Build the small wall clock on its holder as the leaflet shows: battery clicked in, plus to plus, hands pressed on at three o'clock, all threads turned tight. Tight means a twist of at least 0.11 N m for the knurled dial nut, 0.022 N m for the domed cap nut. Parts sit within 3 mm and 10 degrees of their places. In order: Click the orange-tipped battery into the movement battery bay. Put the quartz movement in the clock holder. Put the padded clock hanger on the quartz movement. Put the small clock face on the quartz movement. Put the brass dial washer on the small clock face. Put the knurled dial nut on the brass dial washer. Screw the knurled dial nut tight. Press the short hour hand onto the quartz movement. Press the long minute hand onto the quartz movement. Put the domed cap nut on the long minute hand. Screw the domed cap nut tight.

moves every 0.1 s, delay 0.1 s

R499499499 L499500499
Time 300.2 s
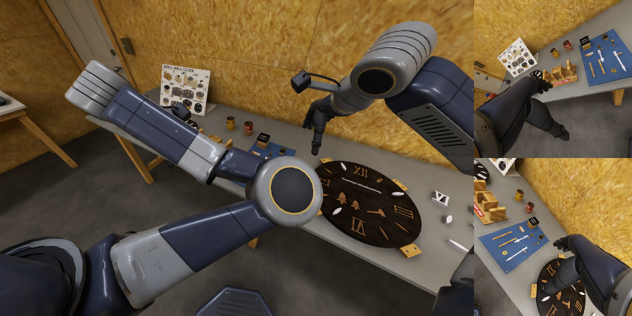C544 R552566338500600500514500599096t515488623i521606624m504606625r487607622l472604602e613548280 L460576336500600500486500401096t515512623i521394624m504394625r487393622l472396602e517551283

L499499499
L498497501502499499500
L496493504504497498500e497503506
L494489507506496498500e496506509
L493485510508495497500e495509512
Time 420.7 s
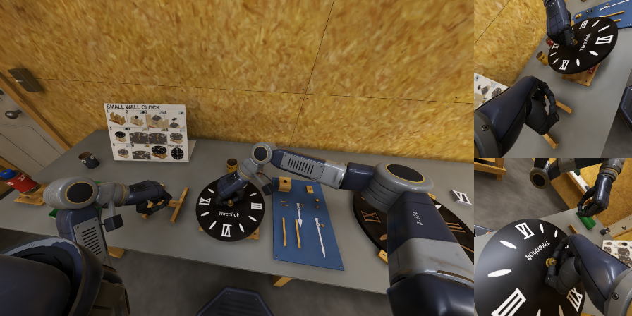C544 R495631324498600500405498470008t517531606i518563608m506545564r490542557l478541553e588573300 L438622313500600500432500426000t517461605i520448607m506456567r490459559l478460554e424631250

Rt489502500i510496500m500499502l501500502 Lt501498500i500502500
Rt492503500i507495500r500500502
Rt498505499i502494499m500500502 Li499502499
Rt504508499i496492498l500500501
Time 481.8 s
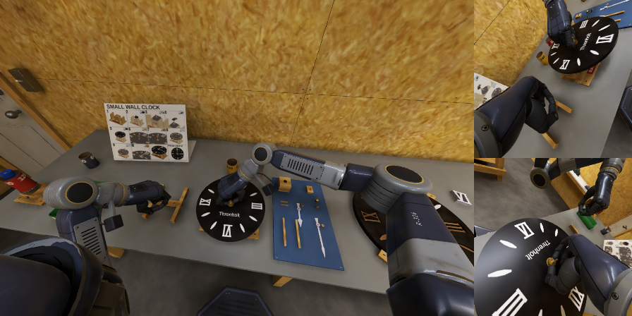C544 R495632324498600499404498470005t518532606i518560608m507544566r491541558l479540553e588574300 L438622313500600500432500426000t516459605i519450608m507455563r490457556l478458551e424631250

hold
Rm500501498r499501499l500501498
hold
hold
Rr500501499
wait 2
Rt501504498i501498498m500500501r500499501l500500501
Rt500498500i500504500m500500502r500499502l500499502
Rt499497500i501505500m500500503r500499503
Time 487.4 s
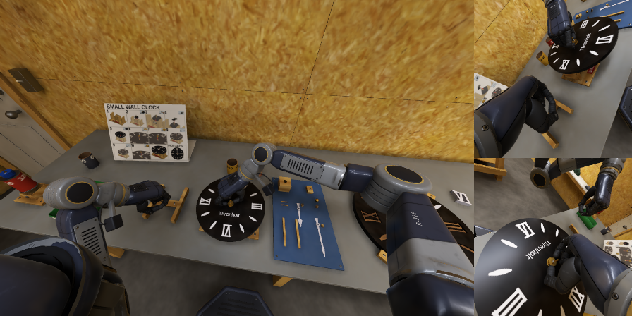C544 R495632324498600498404498470010t518530606i517565608m507545569r490540563l478540556e588574300 L438622314500600500432500426000t516459605i519450608m507455563r490457556l478458551e424631250

Rt499501500i500498500r500500503l501499503
Rt499505500i500495500
Rt500505500i501495500
Ri501495500
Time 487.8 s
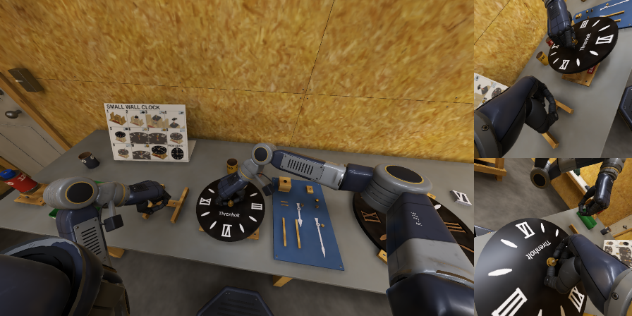C544 R495632324498600498404498470009t518530607i518564608m507544574r490540566l479539559e588574300 L438622314500600500432500426000t516459605i519450608m507455563r490457556l478458551e424631250

Rt500499499i500499499
Rt500506497i501492496m500500498r500500498l500500499 Li504515488r499500499
Rt502513493i503486492m500500497r500500497l500500497 Lt503489493i503511492m500499498r499499498l500499498
Rt502517491i504483490m500500497 Lt502494496i502506495m500499497
Ri503484490m500500497r500500497 Lt501499498i501501498r500499498
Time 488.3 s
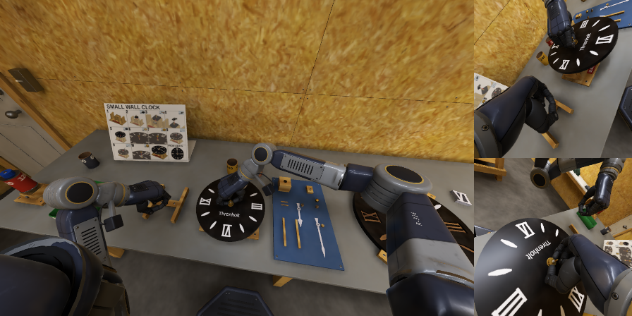C544 R495632324498600499404498471005t518532606i519560608m507544572r490540565l479539558e588574300 L438622313500600500432500426000t516459605i519450607m507455562r490456555l478458551e424631250

Rt501518490i502482489m500500497r500500497l501501498 Lt501501499i501499499m500500501r500501500l501501500
Rm500500497l501501498 Lt501501500m500501504r500501502l501502503
Rt502517491i503483490m500500497r500500497l501501498 Lt501501500m500502505r500502504l501502504
Rt503517490i503482489m500500497r500500497l500500498 Lm500501505r500501504
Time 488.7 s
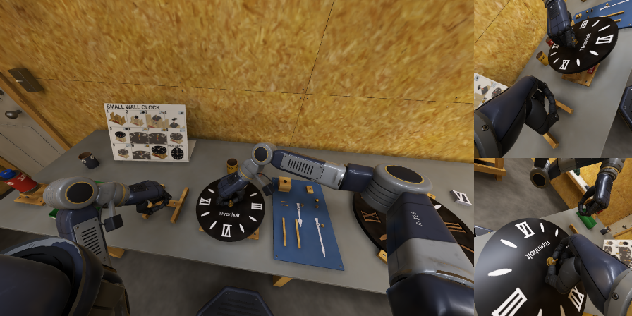C544 R495632324498600499404498471004t517533606i519561608m507544569r490540561l479540555e588574300 L438622313500600500432500426000t517460605i520448607m507455562r490457555l478458550e424631250

Rm500500497l500500498 Lt501498499i500502499m500501504r500501504l501501503
R501500498500506500500m500500497r500501497l500500498 Lt501491495i501508495
R501500499500517500500m500500497l500501498 Lt503485491i503514490m499500500r500500501l501500500
R501500499500517500500 Lt501490494i502509494m500500497r500499497l500499498
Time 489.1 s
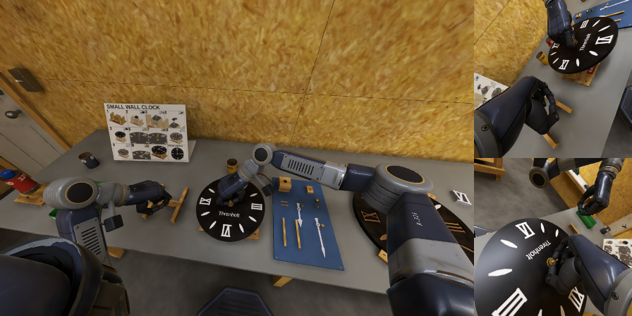C544 R495632324498600498403498474004t516533606i518560608m507544565r491540558l479540553e589574300 L438622313500600500432500426000t517460605i520449607m507456567r490458560l478460554e424631250

Rt504518490m500501499r499501499 Lt501496498i502504498r500499497
Lt501501500i501500500m500500497l500499498
Lt500502501i500499501m500499498r500499498
Rr500502499l500501499 Lm500499501r500501500l501500500
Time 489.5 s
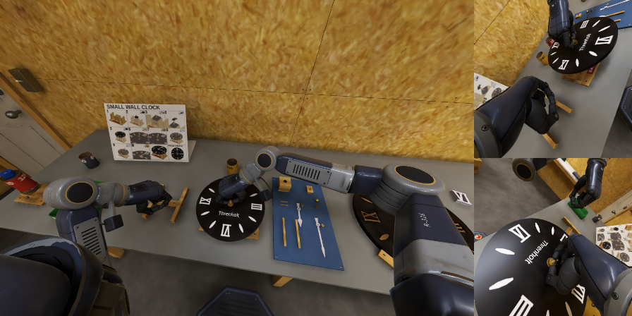C544 R495632324498600499401498489005t516533606i518560608m507544563r490542557l479541551e592572299 L438622314500600500432500426000t517460604i521449606m506456564r490457557l478459552e424631250

Lm500500503r500501502l501501502
Lt501496498i501503498m500501504r500501503l501501503
R501500499500508500500 Lt502489493i503509493l500501502
R501500499500518500500e509486497 Lt503484489i504514488m500500499r500500499l500500499
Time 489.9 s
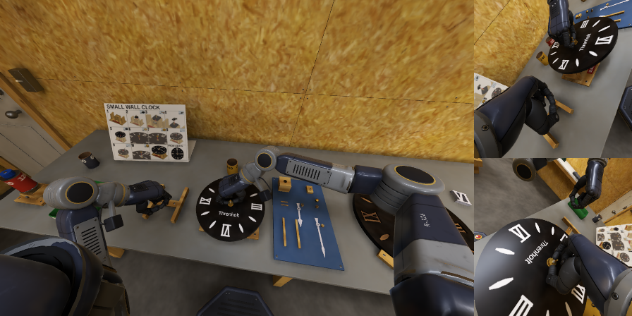C544 R495632324498600499401498488005t516533606i518560608m507545563r490543556l478542550e592572299 L438622314500600500432500426000t517461605i520449607m506456566r490458559l479459553e424631250

R501500498500517500500 Lt502489494i503510493m500500497r500499497
Lt501494497i502505497l500499498
R501500499500502500500 Lt500499500i501501500m500500497r500499497l500499498
Lt500502501i500498501l500499498
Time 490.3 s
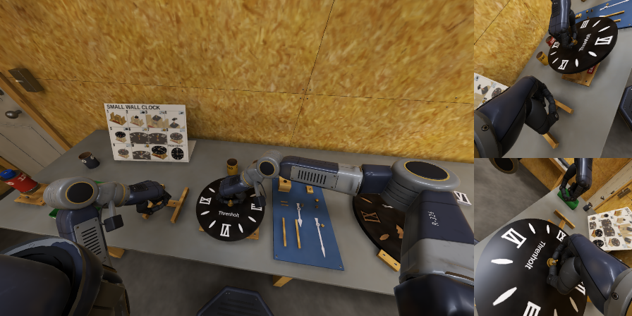C544 R495632324498600499400498508005t514533606i518560608m507545563r490543556l478542550e594568298 L438622314500600500432500426000t517459604i520449606m506456565r490457557l478459552e424631250

Li498498501m500499500r499500500l501500500
Lm500500503r500501502l501501502
Lt501497498i501503498m500500504r500501504l501501503
R501500499500507500500t507518490 Lt502489494i502510493
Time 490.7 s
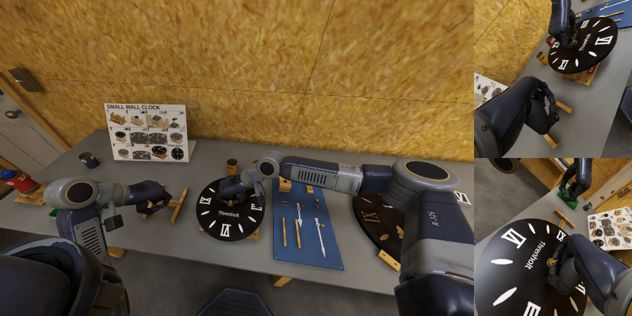C544 R496632324498600499400498508005t514533606i518560608m507545563r490543556l478542550e594568298 L438622314500600500432500426000t517461605i520447607m506456564r490458557l478459551e424631250

R501500499500518500500 Lt503484489i503515488m500499500r500500501
R501500499500517500500 Lt502488492i503512491m500500497r500499497l500499498
R501500499500508500500e499490501 Lt501493495i502508495m500500497r500499497
Lt501497498i502503498m500500497
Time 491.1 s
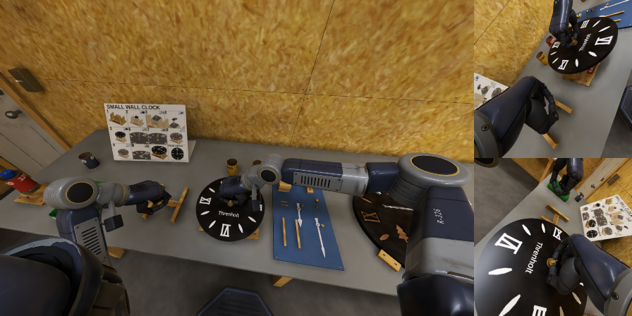C544 R496632324498600499403498525005t515533606i518560608m507545563r490543556l478542550e595563298 L438622314500600500432500426000t517459604i519449606m506455565r490458559l479459553e424631250

Lt500502501i501498501m500500497r500499498l500499498
Lt500502501m500499499r500499499l500500499
Lt500502501m500500502r500500501l501501501
Lt500498498i500503498m500500505r500502503l501501503
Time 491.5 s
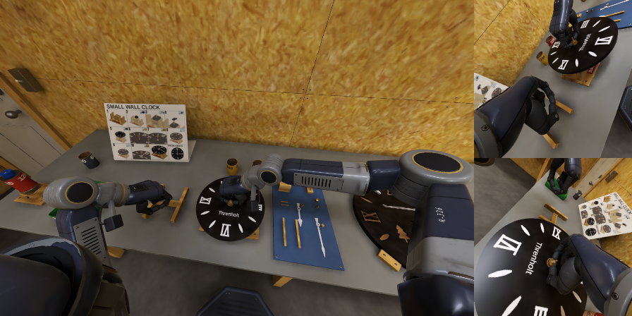C544 R496632324498600499404498527005t515533606i518560608m507545563r490543556l478542550e595562298 L438622314500600500432500426000t517461604i521448607m507455562r490457556l478458550e424631250

R501500499500508500500 Lt502490494i502510493m500501504l501501503
R501500498500518500500 Lt503484490i503515489m500500501r500500501l500500501
R501500498500517500500 Lt502487493i503512492m500500497r500499498l500499498
Rt508518490i504483490 Lt501492496i502508496
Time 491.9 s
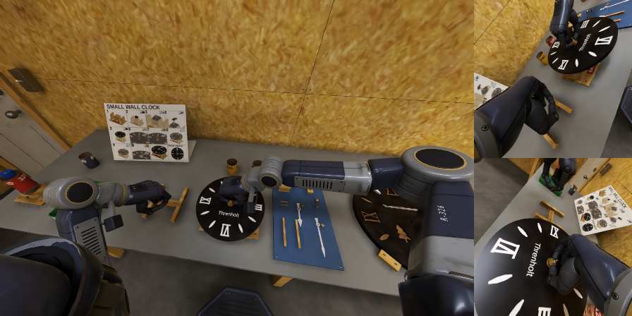C544 R496632324498600499408499538005t515533606i518560608m507545563r490543556l478542550e594558298 L438622314500600500432500426000t517460603i519449606m507456566r490458559l479459553e424631250

Lt501497499i502503499m500500497r499499498
R500500498500501500500 Lt500502501i500499501m500499497r499499498l500499498
Lm500499500r499499499l500500499
Lm500500503r500501502l501501502
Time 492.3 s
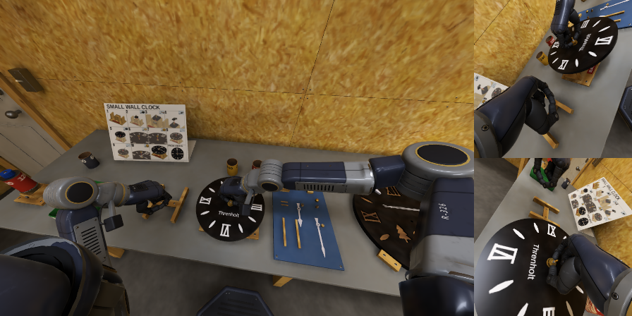C544 R496632324498600499411499545005t515533606i518560608m507545563r490543556l478542550e594557298 L438622314500600500432500426000t517460604i521449606m507455562r490457556l478458551e424631250

Lt501500500i500500499m500501505r500501503l501502503
R501500498500507500500e498495501 Lt502492496i502507495m500501504r500501504l501501503
R501500498499517500500 Lt502486491i503513490m500500501r500500501
R501500498499517500500 Lt502485490i502513490m500500499r500500499l500499499
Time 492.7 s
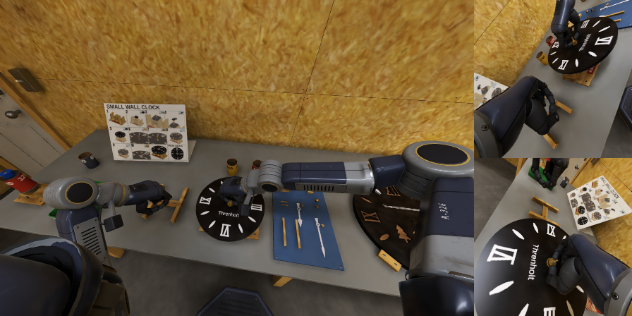C544 R496632324498600499412499548005t515533606i518560608m507545563r490543556l478542550e593556298 L438622313500600500432500426000t518460604i521449606m507456566r490458558l479459553e424631250

R500500498500509500500 Lt502490494i499507495m500500497r500499497l500499498
Lt502495497i501504497m500500497
Rt509519489 Lt502500500i501500500m500500497r500499498l500499498
Lt501503501i500498501m500499498r500499498
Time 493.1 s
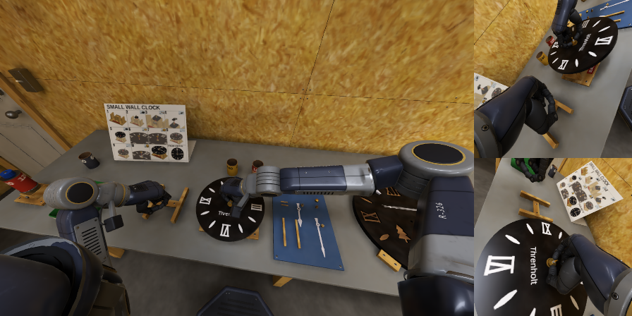C544 R496632324498600499421499561005t515533606i518560608m507545563r490543556l478542550e592557299 L438623313500600500432500426000t516459604i520450606m507456564r490457557l478458552e424631250

Lm500500501r500500501l500500501
Li499499501m500500503r500501502l501501502
R500500498500507500500 Lt501496498i501503498m500501505r500502504l501502503
R500500497500518500500e496509503 Lt502489494i502510494
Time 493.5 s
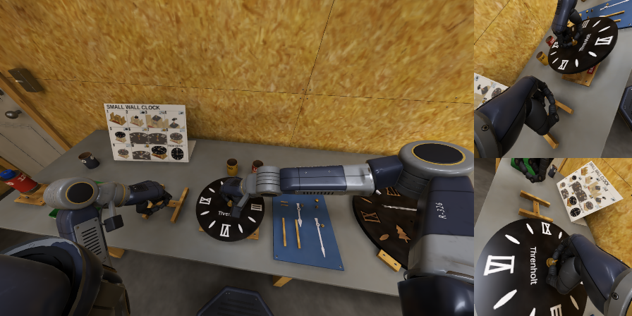C544 R496632324498600499421499561005t516533607i518560608m507545563r490543556l478542550e592557299 L438623313500600500432500426000t517462605i520448607m507456564r490457557l478458552e424631250

R500500497500518500500 Lt503483490i503515489m500500501r500500501
R500500498500509500500 Lt502487493i502512492m500500497r500499497l500499498
Lt502492496i502508495r500499497l500499498
Lt501497498i501504498m500500497l500499498
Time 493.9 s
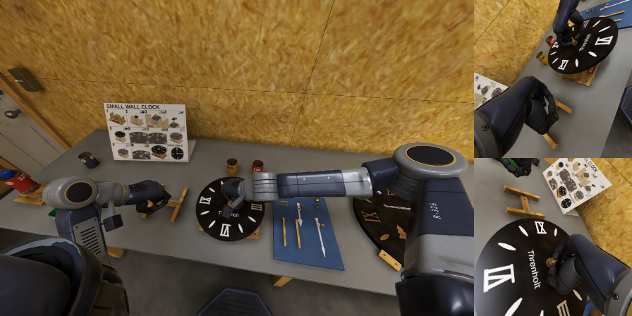C544 R496631324498600499433499575005t516533607i518560608m507545563r490543556l478542550e591559300 L438622313500600500432500426000t517459604i519449606m507456566r490458559l478460553e424631250

Lt501502501i501499501m500500497r500499498l500499498
Lm500499499r500499499l500499499
Lm500500502r500500501l501500501
R499500498500508500500 Lm500500504r500501503l501501503
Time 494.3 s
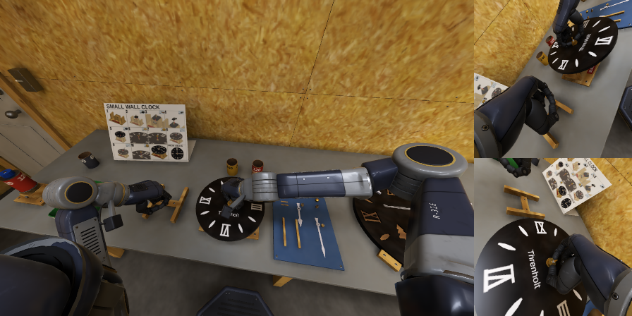C544 R496632324498600499433499575005t516533607i518560608m507545563r490543556l478542550e591559300 L438622313500600500432500426000t517461605i520448607m507456562r490457556l478458550e424631250

R499500498499518500500e489509505 Lt501493496i501506495m500501504r500502504l501502503
R499500497500517500500 Lt502486491i502512490m500500502r500501502l500501502
R498499497500509500500 Lt502485490i502514489m500500499r500500499l500500499
Lt501490494i500509494m500500497r500499497l500499498
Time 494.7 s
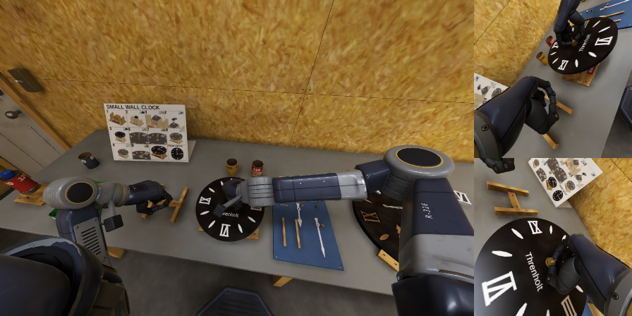C544 R496632324498600499448500585005t516533607i518560608m507545563r490543556l478542550e588562301 L437622313500600500432500426000t517459604i522450606m507456567r490459559l479460553e424631250

Lt502495497i501505497m500500497
Lt501500500i501501500m500500497r500499498l500499498
Lt501503501i500498501m500499498r499499498
Lm500499501r499500500l500500501
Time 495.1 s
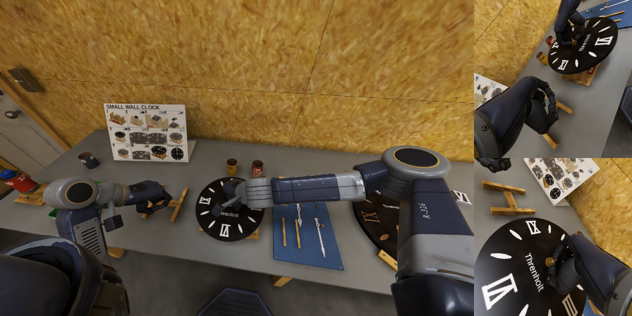C544 R497632324498600499450500586005t516533607i518560608m507545563r490543556l478542550e588562301 L437622313500600500432500426000t517459604i522449606m507456563r490458557l478459551e424631250

R497500497500507500500i504484491 Lm500500503r500501502l501501502
R497500497500517500500e485505507 Lt501496498i501504498m500501504r500501504l501501503
R496499496500516501500 Lt502489494i502510493e499500501
R495499497500508500500 Lt503483490i503515489m500500501r500500501
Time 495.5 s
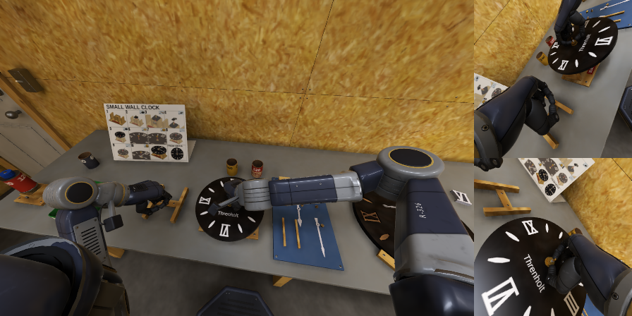C544 R497632324498600499460500592004t517533607i518559608m507545563r490543556l478542550e585563302 L437622313500600500432500426000t517461604i520448607m507456565r490458558l478459552e423631250

Lt502487493i502512492m500500497r500499497l500499498
Lt502492496i503508496r500499497
Lt501497498i502503498m500500497
Lt501502501i501499501m500500497r500499498l500499498
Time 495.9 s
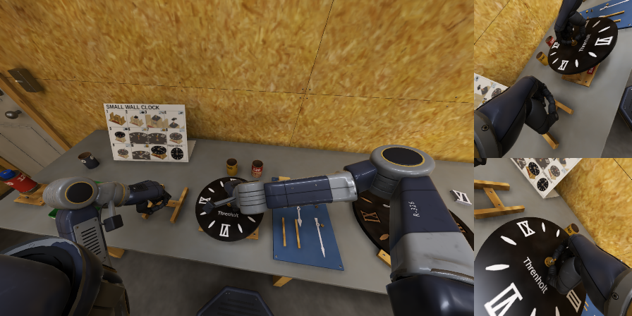C544 R497632324498600499467500594004t516533607i518559608m507545563r490543556l478542550e583563303 L437622313500600500432500426000t517459604i519449606m507456564r490457557l478459552e424631250

R499499499 Li501498501m500499499r500500499l500500499
Lm500499502r500501501l501501501
Lt500501500m500500504r500501503l501501503
Lt500499500i500501499m500501504r500501503l501501503
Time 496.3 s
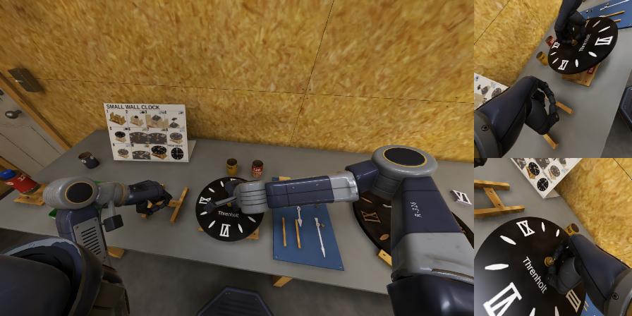C544 R497632324498600499467500594004t517533607i518559608m507545563r490543556l478542550e584563303 L438622313500600500432500426000t518461605i520448607m507455562r490457556l478459551e424631250

Lm500501503r500501502l500501503
R500500499 Lt500498500i499502499m500500502r500501502
Rt508519488i503486491
Li500502500m500500501
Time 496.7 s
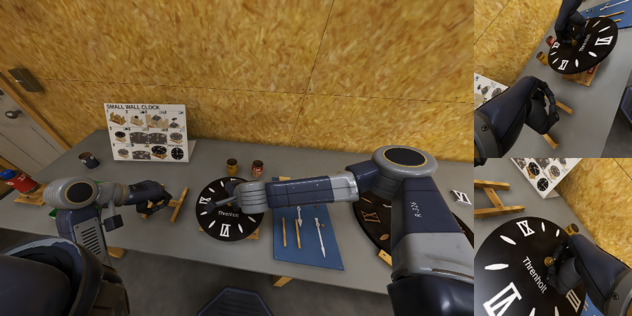C544 R498632324498600499467500594004t518533607i518559608m507545563r490543556l478542550e585563303 L438622314500600500432500426000t517461605i520448607m507456567r490459560l478460554e424631250

hold
Rt504513494i501490495
Rt500503499i499497499
Rt499499500i499501500 Li500502499
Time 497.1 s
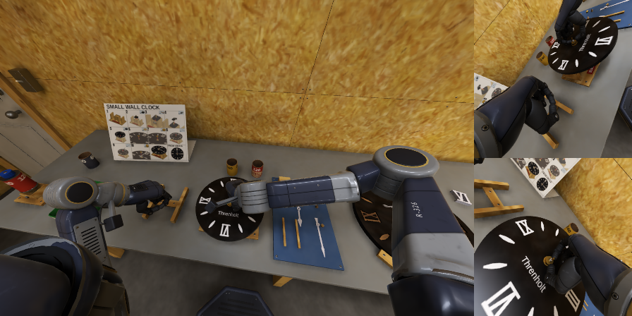C544 R498632324498600499467500594004t519533607i519559608m507545563r490543556l478542550e585563303 L437622314500600500432500426000t517461605i520449608m507456568r490459560l478460555e424631250

Rt500497501i500503500
Rt500496500i499504500
Rt500494500i499507500m500500501r500499501l500500501 Lt500498500
Rt499495501m500499505r500498504l500498504
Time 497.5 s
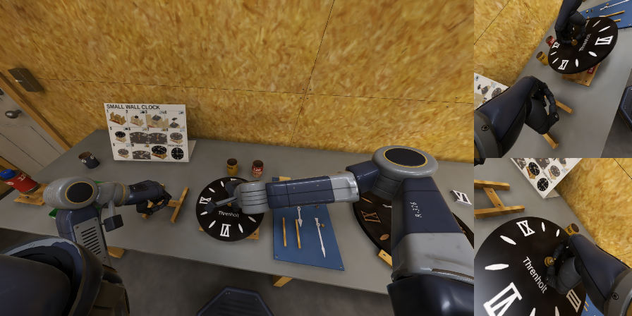C544 R498632324498600499467500594008t518530607i518561608m507545563r490543556l478542550e585563303 L438622314500600500432500426000t517461605i520449607m507456568r490459560l478460555e424631250

Rt500498500m500500506r500499503l501497504
Rt500500499m500500506r500498506l500499503
Rt500501499m500500506r500499504l501498503
Rm500499505r500500504l501498503
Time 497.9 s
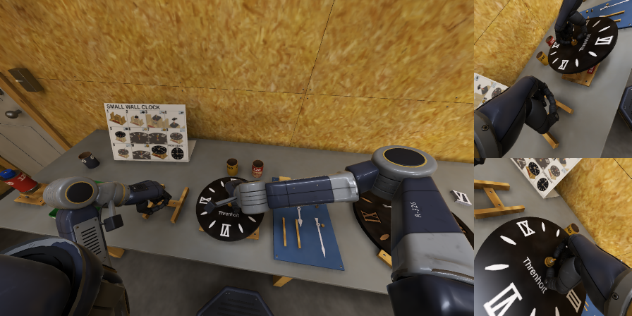C544 R498632324498600499467500594014t518526607i517567608m507544569r490541560l478540554e585563303 L438622314500600500432500426000t517460606i520449608m507456568r490459560l478460555e424631250

Rr500501503l501498503
Rr500500502l500500502
Rr500500502
Rr500499501l500501501
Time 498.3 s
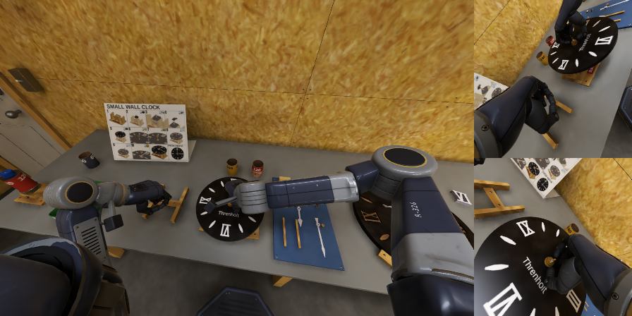C544 R498632324498600499467500594013t518527607i517567608m507543574r490541565l479538558e585563303 L438622314500600500432500426000t517460606i520449608m507456568r490459560l478460555e424631250

R500499499500499500500r500499501l500501501
R497499498500496500500
R496499497500493500500l500500501
R497500498501489501500
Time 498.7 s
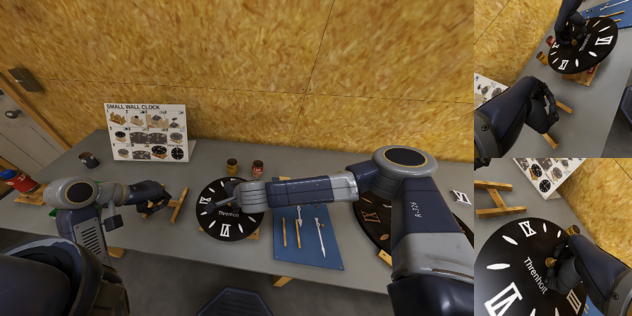C544 R497632324498600499463501593013t518527607i517567608m507543574r490540566l479539559e585563303 L438622314500600500432500426000t517460606i520449608m507456568r490459560l478460555e424631250

R499500499501486501500
R501499499501484500500e512493495
R501499499501483500500
R501500499500483500500
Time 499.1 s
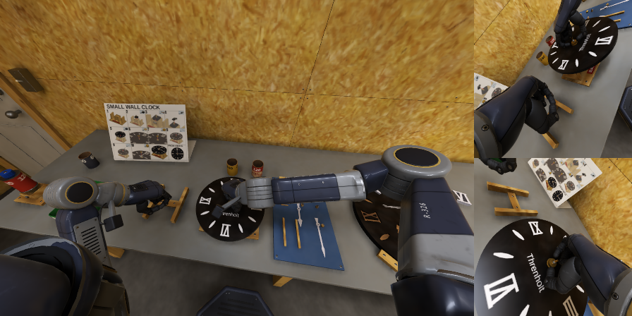C544 R496632324498600500444499583013t518527607i517567608m507543574r490540566l478539559e588562301 L438622314500600500432500426000t517460606i520449608m507456568r490459560l478460555e424631250

R500500498500483500500e508489496
R500499499500482501500
R500499499500482501500
R501499499501483500500 Li500501499
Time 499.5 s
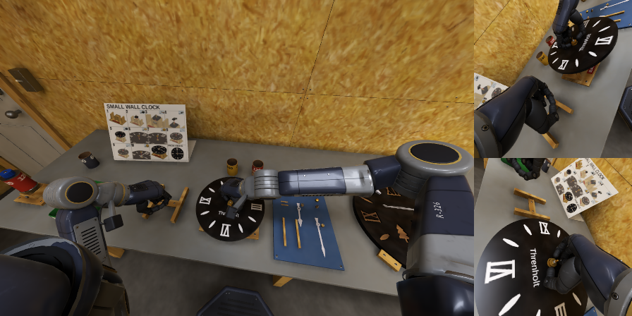C544 R496632324498600499424499565013t518527607i517567608m507543574r490540566l478539560e592557300 L438622314500600500432500426000t517460606i520449608m507456568r490459560l478460555e424631250

R501500499501483500500
R500499499500483500500e501493499
R500499500500483500500
R500500499501482501500
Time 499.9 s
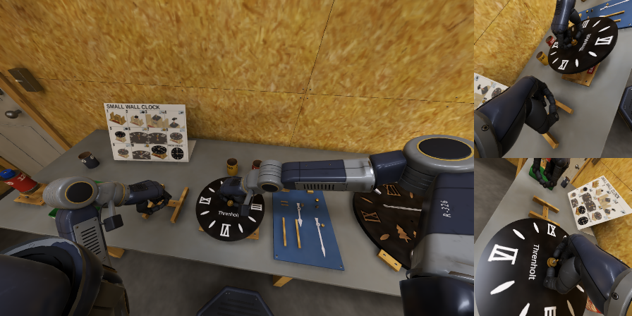C544 R496632324499600499410499543013t518527607i517567608m507543574r490540566l478539560e592554299 L438622314500600500432500426000t517460606i520448608m507456568r490459560l478460555e424631250

R500500499501482501500e504516499
R500499499501482500500
R501500498501482500500
R501500498500483500500
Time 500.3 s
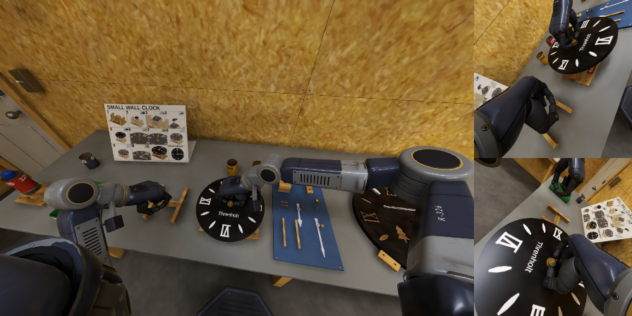C544 R495633324498600500402498517013t518527607i517567608m507543574r490540566l478539560e594560299 L438623314500600500432500426000t517460606i520448608m507456568r490459560l478460555e425631250

R500499499500483500500
R499499499501483501500
R500500499501484501500e493511503 Li500502499
R501500499501486500500
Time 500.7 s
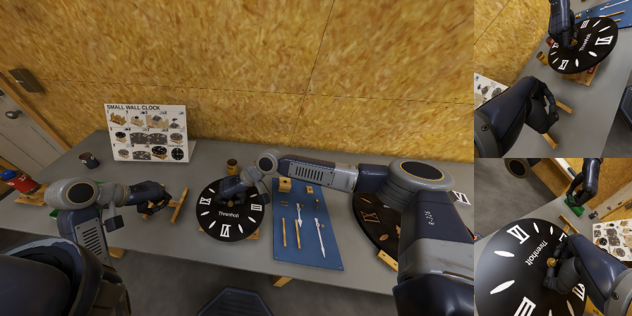C544 R495632324497600500400497492013t518527607i517567608m507543574r490540566l478539560e593569298 L438623314500600500432500426000t517460606i520448608m507456568r490459560l478460555e425631250

R500499499501488499500
R500499499500490500500
R500500499500492500500
R501500499500495500500
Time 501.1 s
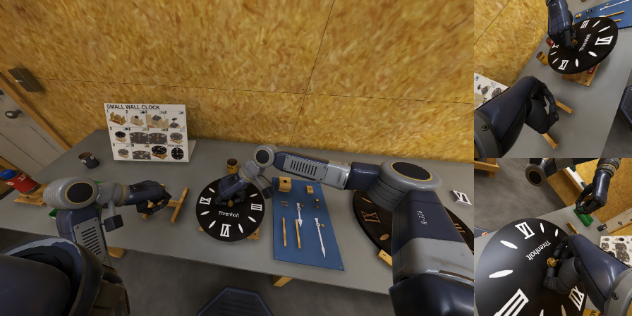C544 R495632324497600500403497475013t518527607i517567608m507543574r490540566l478539560e590571300 L438622313500600500432500426000t517460606i519448608m507456568r490459560l478460555e424631250

R501499499500497500500
hold
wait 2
Rt500505500i501495500
hold
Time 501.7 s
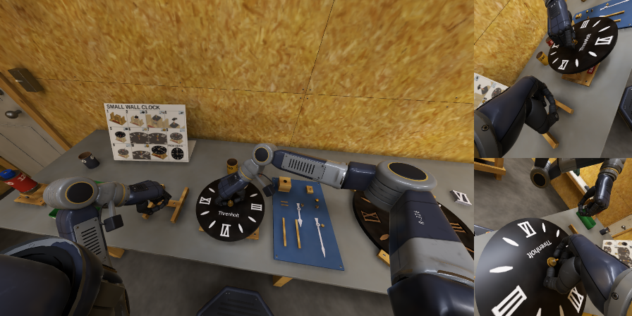C544 R495632324497600500404497471013t518527607i517567608m507543574r490540566l478539560e589572300 L438622313500600500432500426000t517460606i519448608m507456568r490459560l478460555e424631250

Ri501495500
Ri501495500
Rt500501500i500500499
Rt500498499i500498498
